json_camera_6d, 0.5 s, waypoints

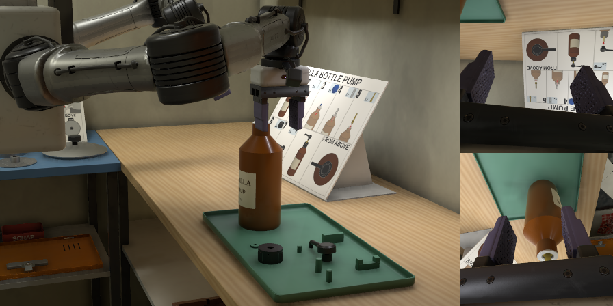R 89 -56 1238, -1 97 22, -94 7 -34, 56. L -22 -140 1481, 44 87 22, -5 -23 97, 94. Base. Camera 443, 1 -97 -22
{"right": {"position": [0.089, -0.056, 1.238], "rotation": [0.343, 0.213, -0.915, -0.939, 0.069, -0.336], "gripper": 0.056}, "left": {"position": [-0.022, -0.140, 1.481], "rotation": [-0.896, 0.440, 0.056, -0.050, -0.225, 0.973], "gripper": 0.094}, "base": [0.000, 0.000, 0.000]}

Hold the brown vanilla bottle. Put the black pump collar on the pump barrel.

{"right": {"position": [0.105, 0.033, 1.183], "rotation": [0.386, 0.211, -0.898, -0.922, 0.080, -0.378], "gripper": 0.056}, "left": {"position": [-0.021, -0.068, 1.425], "rotation": [-0.548, 0.774, 0.316, 0.254, -0.206, 0.945], "gripper": 0.094}, "base": [0.000, 0.000, 0.000]}
